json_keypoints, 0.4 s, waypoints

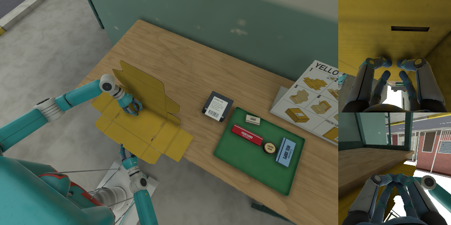R 350 -11 755, 58 82 -1, -56 40 73, 4, tips 0 -9 123, 6 0 124, 0 9 124, -6 0 123. L 539 19 818, -5 -58 -82, 72 54 -43, 23, tips 0 15 119, 16 0 120, 0 -22 123, -22 0 123. Base. Camera 337 -332 1632, 32 22 -92, 49 -87 -4
{"right": {"points": [280.7, -108.8, 756.8, 356.9, -15.9, 746.7, 343.4, -6.1, 764.3], "thumb": [0.0, -8.8, 123.4], "index": [5.6, 0.0, 123.8], "middle": [0.0, 8.9, 123.7], "ring": [-5.5, 0.0, 123.4]}, "left": {"points": [544.6, 88.2, 915.5, 554.2, 30.7, 808.5, 523.3, 7.3, 826.9], "thumb": [0.0, 14.7, 119.3], "index": [16.1, 0.0, 119.9], "middle": [0.0, -21.6, 122.8], "ring": [-22.3, 0.0, 122.6]}, "base": [0.0, 0.0, 0.000]}

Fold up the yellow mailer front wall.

{"right": {"points": [285.3, -101.5, 760.0, 360.3, -7.7, 751.0, 349.2, 0.4, 765.6], "thumb": [0.0, -4.6, 120.6], "index": [-0.6, 0.0, 120.1], "middle": [0.0, 2.8, 120.5], "ring": [-0.4, 0.0, 120.6]}, "left": {"points": [543.7, 87.1, 898.7, 557.0, 34.1, 788.2, 516.4, 3.1, 812.8], "thumb": [0.0, 29.3, 126.0], "index": [27.1, 0.0, 125.6], "middle": [0.0, -21.8, 122.9], "ring": [-21.3, 0.0, 123.6]}, "base": [0.2, 0.1, -0.001]}
